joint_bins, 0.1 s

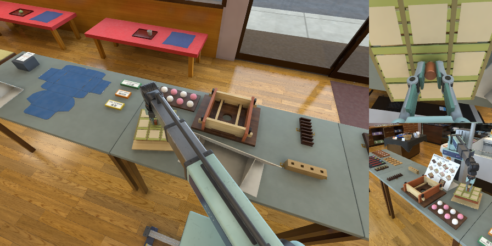R joints -48 85 141 140 0 -85 31, 546 547 103, 0 0 -100, 29 -96 0, 19. Torso joints 704. Base. Camera 25 195 886, 57 20 -79, 33 -94 0

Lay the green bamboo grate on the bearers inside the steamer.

133 131 130 130 128 126 126 0 128 128 128 128
